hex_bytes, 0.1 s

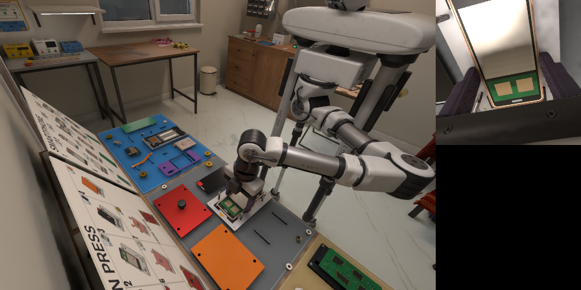R 98 526 405, -2 100 4, 68 4 -73, 73. Base. Camera 556, 4 61 79, 100 -7 0

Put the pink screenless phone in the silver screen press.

8037FA80F7D87F87FF662800800800
